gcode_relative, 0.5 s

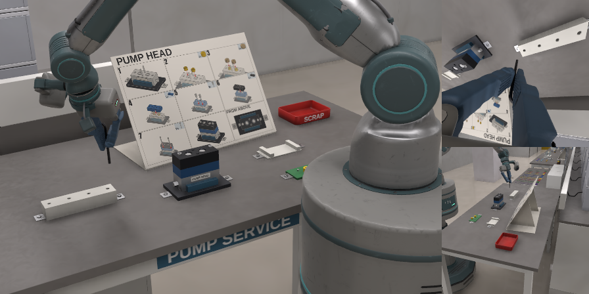R 445 458 154, 39 -23 -89, 48 88 -1, 4. Base. Camera -852 577 675, 88 -26 -39, -29 -95 -3

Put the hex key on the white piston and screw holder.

G91 G1 X-3.4 Y68.3 Z-32.6 A0.9 B0.2 C20.2 S0.0
